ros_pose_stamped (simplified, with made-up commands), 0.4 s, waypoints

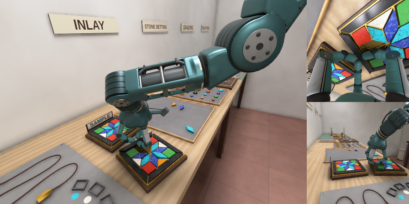R 382 251 25, 15 2 -99, -57 82 -7, 14, tips 0 -13 134, 18 10 136, -10 6 137. Base. Camera 12 416 352, 76 -50 -41, -57 -82 -5
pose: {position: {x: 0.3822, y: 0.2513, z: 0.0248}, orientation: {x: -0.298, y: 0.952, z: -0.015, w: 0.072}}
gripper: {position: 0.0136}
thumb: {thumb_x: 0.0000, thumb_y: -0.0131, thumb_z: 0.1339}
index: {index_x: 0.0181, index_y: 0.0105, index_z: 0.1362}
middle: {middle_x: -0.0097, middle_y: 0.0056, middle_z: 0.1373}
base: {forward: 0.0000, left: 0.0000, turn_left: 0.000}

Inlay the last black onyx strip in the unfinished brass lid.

pose: {position: {x: 0.3804, y: 0.2514, z: 0.0211}, orientation: {x: -0.296, y: 0.953, z: -0.017, w: 0.061}}
gripper: {position: 0.0004}
thumb: {thumb_x: 0.0000, thumb_y: -0.0125, thumb_z: 0.1335}
index: {index_x: 0.0107, index_y: 0.0058, index_z: 0.1322}
middle: {middle_x: -0.0027, middle_y: 0.0016, middle_z: 0.1314}
